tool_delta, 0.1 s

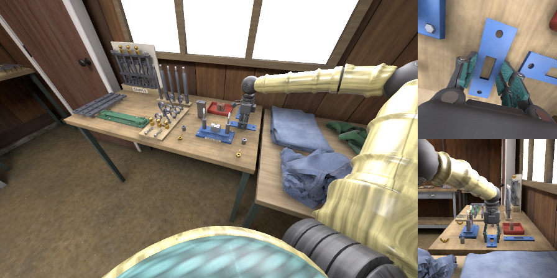R 203 495 678, 0 100 0, 33 0 95, 50. Base. Head -21 42. Camera 512, 0 67 74, 100 0 0

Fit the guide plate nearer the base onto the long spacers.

R500499494500500500486
